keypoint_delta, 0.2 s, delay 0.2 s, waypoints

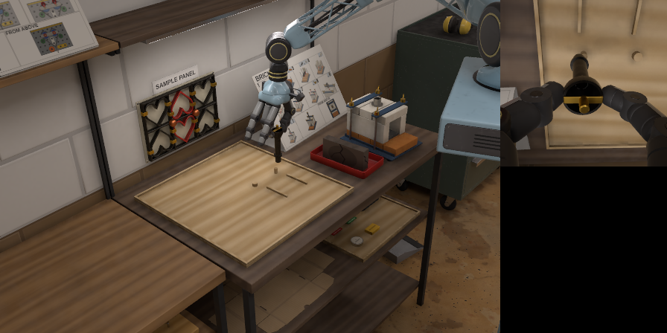R 42 878 1717, -5 100 -4, -70 -6 -71, 34, tips 0 -31 175, 30 108 170, 0 27 178, -30 105 171. Base. Camera 1052, -3 51 86, 100 5 0

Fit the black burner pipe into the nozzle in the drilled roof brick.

R574458539489499490508500509t500517495i500499501m500474490r500498502 B500500500
